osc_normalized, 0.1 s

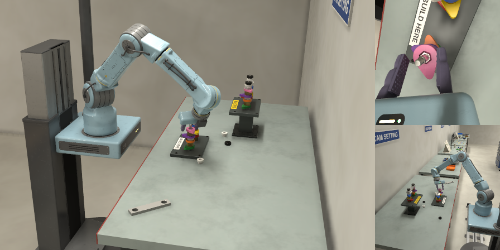R 507 -130 112, -29 49 -82, 86 50 0, 45. Base. Camera 790 -1773 783, -17 91 -37, 98 20 2

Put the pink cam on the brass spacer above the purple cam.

[0.007, 0.003, 0.044, 0.000, 0.000, 0.000, -0.26, 0.000, 0.000, 0.000]
